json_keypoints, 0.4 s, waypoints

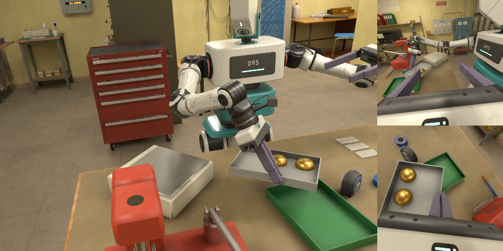R 698 -159 980, 35 37 -86, 79 -61 6, 4. L 441 189 1169, -6 -96 -26, -100 4 6, 128. Camera 1331 -508 1475, -89 16 -42, 21 98 -7
{"right": {"points": [656.2, -203.6, 1083.0, 688.6, -151.7, 979.1, 707.5, -166.1, 980.5]}, "left": {"points": [448.0, 304.3, 1200.6, 367.6, 191.8, 1173.3, 515.2, 185.7, 1164.6]}}

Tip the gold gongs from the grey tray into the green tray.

{"right": {"points": [691.2, -219.6, 1094.0, 736.4, -178.1, 990.4, 750.8, -191.9, 993.1]}, "left": {"points": [447.6, 304.4, 1200.9, 367.0, 191.9, 1173.7, 514.6, 185.6, 1165.0]}}
